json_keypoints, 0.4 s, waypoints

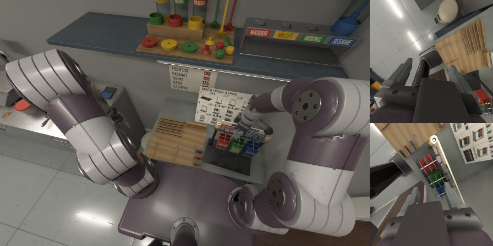R 387 -166 394, 7 0 -100, 92 -39 7, 64. L 254 424 391, 0 1 -100, 76 -65 0, 94. Base. Camera 9 19 984, 52 12 -85, 24 -97 0
{"right": {"points": [378.9, -165.4, 514.1, 348.6, -149.2, 391.6, 426.0, -182.0, 397.1]}, "left": {"points": [253.6, 422.7, 511.2, 297.2, 386.6, 391.0, 210.5, 460.6, 391.3]}, "base": [0.0, 0.0, 0.000]}

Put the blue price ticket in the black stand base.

{"right": {"points": [334.7, -84.3, 457.1, 323.5, -47.8, 335.8, 382.9, -107.3, 341.7]}, "left": {"points": [253.1, 422.3, 511.4, 296.8, 386.1, 391.4, 210.1, 460.1, 391.5]}, "base": [0.0, -0.1, 0.000]}
